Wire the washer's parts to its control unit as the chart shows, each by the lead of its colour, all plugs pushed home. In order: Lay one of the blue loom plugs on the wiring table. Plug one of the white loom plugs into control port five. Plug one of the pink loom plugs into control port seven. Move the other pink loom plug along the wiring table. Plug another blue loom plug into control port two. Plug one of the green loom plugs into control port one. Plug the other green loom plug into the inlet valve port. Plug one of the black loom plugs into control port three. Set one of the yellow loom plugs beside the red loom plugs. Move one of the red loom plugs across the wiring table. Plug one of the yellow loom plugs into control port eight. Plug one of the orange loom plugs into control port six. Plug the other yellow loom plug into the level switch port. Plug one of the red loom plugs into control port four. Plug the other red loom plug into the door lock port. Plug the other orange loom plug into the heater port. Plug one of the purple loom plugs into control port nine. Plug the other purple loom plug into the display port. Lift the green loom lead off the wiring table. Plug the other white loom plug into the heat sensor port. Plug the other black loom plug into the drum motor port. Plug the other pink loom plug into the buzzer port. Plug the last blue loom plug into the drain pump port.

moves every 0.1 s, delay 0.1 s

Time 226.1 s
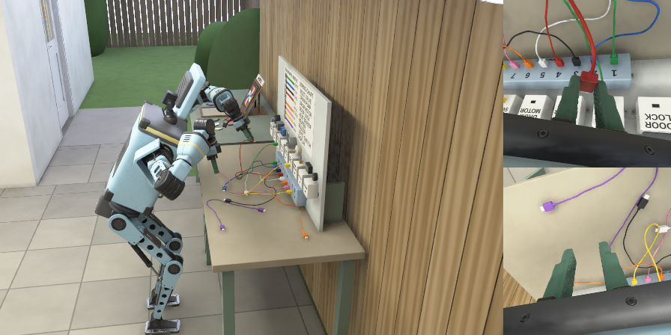C524 R458726755520598503486500599030e415716699 L500735881552584488522500597019e430690953

L523505539500486501500
L524505542501485502500
L524506540501485502500e500503502
L524507537500486501500e501502500
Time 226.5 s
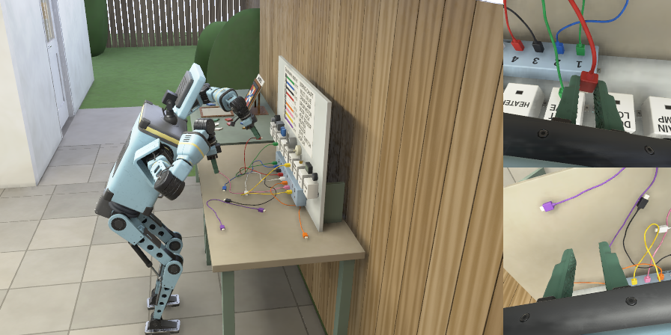C524 R458726755520598503486500599030e415716699 L511737898551586499501500600019e430692955

L524508532500489500500
L522509526501491501500
L518508517501494501500
L513506509
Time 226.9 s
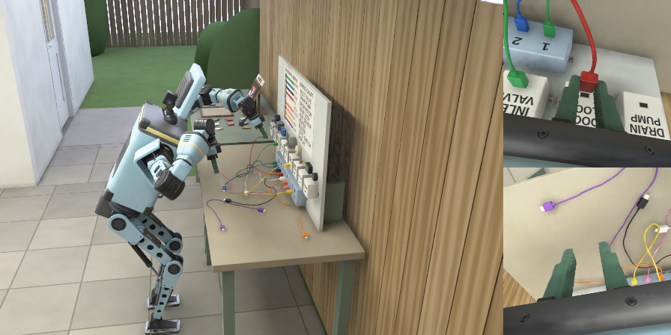C524 R458726755520598503486500599030e415716699 L521741909549587507487500599018e433695954

L507504503
L502501501500500499500
L500500500
hold
